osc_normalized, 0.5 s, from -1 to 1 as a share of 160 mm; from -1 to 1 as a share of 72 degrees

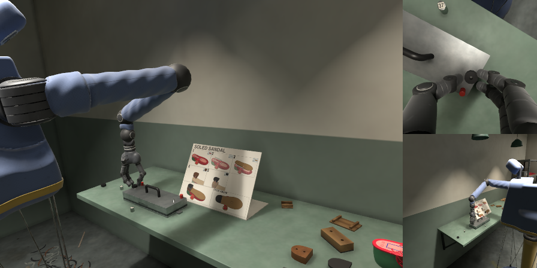R 630 45 87, 0 0 -100, -31 95 0, 29, tips 0 -26 177, 15 24 178, -15 25 178. Base. Camera -291 -1168 620, 77 61 -20, 60 -79 -8

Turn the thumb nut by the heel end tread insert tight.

[0.003, 0.007, -0.001, 0.001, 0.000, 0.724, 0.63, 0.000, 0.000, 0.000, 0.000, 0.000, 0.000, 0.000, -0.007, 0.000, 0.000, 0.000, 0.000]
